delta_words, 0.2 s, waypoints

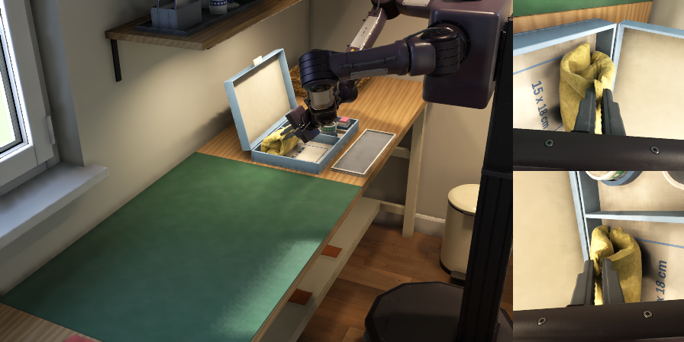R 130 858 2015, -68 63 37, 55 78 -31, 8. L 76 859 1906, -57 62 54, -56 -78 30, 6. Base. Camera 954, -1 46 89, 100 2 0

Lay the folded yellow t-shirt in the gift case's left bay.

R right 5 down 3 near 3 tipaway 0 open 1 L right 4 down 4 near 3 tipaway 0 close 1 B500500500
